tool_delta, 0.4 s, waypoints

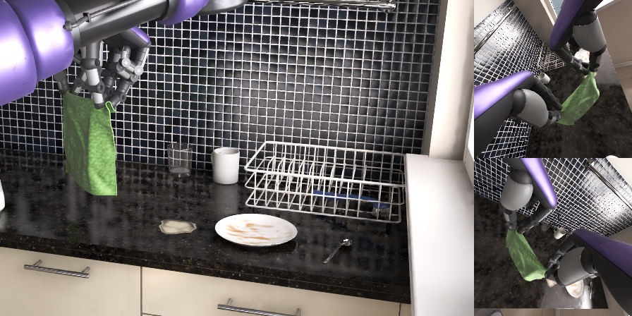R -305 299 1532, -6 99 -11, 54 12 83, 0, tips 26 66 218, 42 90 219, 11 91 219, -18 75 98, -39 73 89. L -423 299 1687, -12 99 -3, -95 -12 -29, 0, tips 27 -66 218, 42 -90 220, 11 -92 219, -18 -75 98, -39 -74 89. Camera 614, 1 27 96, 100 -4 0

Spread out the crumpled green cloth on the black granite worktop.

R500500500t502526491i497489496m499490495r500500500l501500500 L500500500t502475491i496513495m499510495r500499500l501500500
